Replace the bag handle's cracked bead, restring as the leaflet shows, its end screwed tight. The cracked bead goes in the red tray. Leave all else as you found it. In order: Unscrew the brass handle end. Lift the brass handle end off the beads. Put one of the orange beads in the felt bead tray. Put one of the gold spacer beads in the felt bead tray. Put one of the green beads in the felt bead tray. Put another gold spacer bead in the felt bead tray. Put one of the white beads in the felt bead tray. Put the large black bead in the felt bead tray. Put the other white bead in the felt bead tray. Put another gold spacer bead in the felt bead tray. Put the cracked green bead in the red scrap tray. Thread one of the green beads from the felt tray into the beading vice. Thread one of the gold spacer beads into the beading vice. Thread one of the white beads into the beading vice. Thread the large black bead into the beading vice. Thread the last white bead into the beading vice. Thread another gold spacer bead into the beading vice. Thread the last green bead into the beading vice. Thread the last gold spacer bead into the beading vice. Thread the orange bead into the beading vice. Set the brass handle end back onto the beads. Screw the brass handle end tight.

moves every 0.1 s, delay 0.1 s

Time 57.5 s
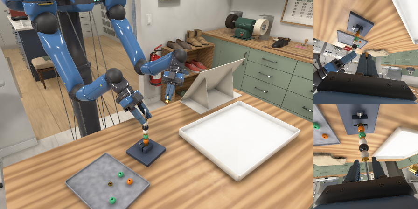C531 R489635435560573468548499588029e396632492 L512625463475567430594500466005e476620554

hold
hold
R500500500500500500493
hold
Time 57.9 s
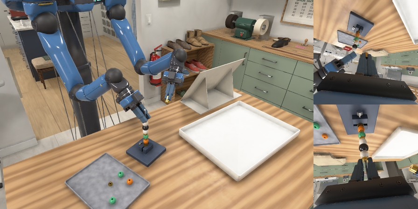C531 R489635435560573468548499588016e396632492 L512625463475567430594500466005e476620554

hold
R500493500
R500484500
R500473500
R500466501
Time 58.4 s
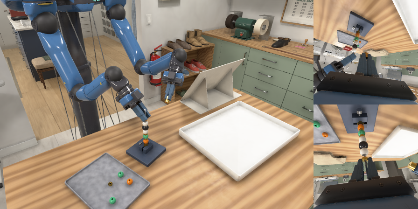C531 R489631435560573468548499588016e398631491 L512625463475567430594500466005e476620554

R500462501
R498465498
R485480486500500501504
R472497474
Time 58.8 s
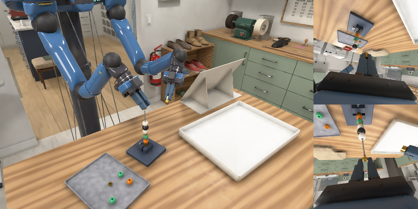C531 R489616435560573468548499588016e404627487 L512625463475567430594500466005e476620554

R467513469
R467525470
R468531472
R470533473499500500500
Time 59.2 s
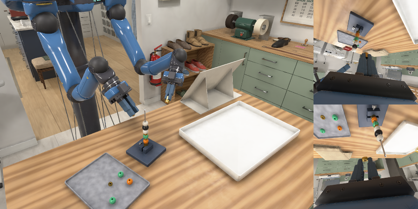C531 R476621422560574468548500588016e397629483 L512625463475567430594500466005e476620554

R471534474
R471535474
R471535474
R470534474
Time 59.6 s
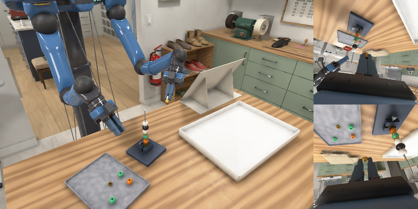C531 R463636410560573468548500588016e386633484 L512625463475567430594500466005e476620554

R470534473
R471534473
R471534474
R471534474
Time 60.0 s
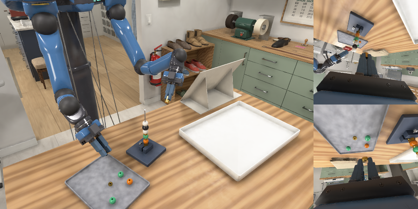C531 R450652398560573468547500588016e380634484 L512625463475567430594500466005e476620554

R473534476
R477535480
R484536487
R491534493
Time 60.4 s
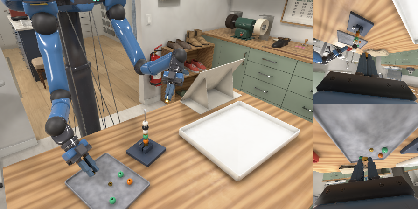C531 R439667387560573468548500588016e377634481 L512625463475567430594500466005e476620554

R496524497
R499513500500500500526
R500505501
R500502500
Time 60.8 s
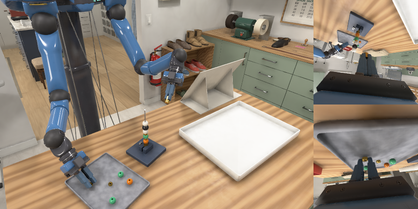C531 R436679385560573468547500588016e376633480 L512625463475567430594500466005e476620554

hold
hold
hold
hold
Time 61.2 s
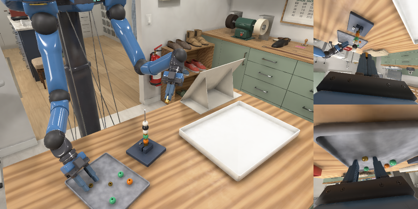C531 R436679385560573468548500588042e376633480 L512625463475567430594500466005e476620554

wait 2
R502486504
R506472509
R515469521
R523472532
